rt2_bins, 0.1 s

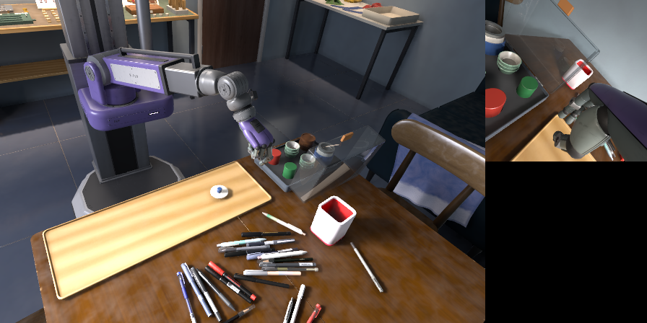R 688 252 113, 0 0 -100, 95 32 0, 21, tips 15 29 122, 24 65 123, 6 65 123, -9 32 79, -18 32 70. Base. Camera 1216 -217 682, -61 47 -64, 54 84 10

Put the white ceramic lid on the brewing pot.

0 126 108 125 129 128 127 199 128 128 128 128 128 128 128 128 128 128 128 128 128 128 128 128 128 128
